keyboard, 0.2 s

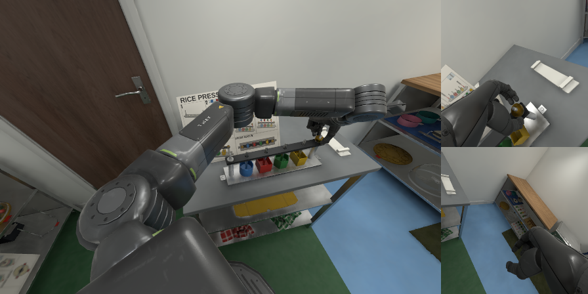R 568 197 -90, 0 100 0, 77 0 64, 12, tips 14 28 125, 15 66 126, 6 43 74, -10 41 66, -22 39 60. L 347 394 422, 1 100 0, -3 0 -100, 34, tips 15 -22 124, 23 -71 125, 7 -72 125, -10 -40 66, -21 -39 59. Base. Head 50 41. Camera 519, -6 70 71, 100 8 0

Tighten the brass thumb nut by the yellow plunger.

L> q22
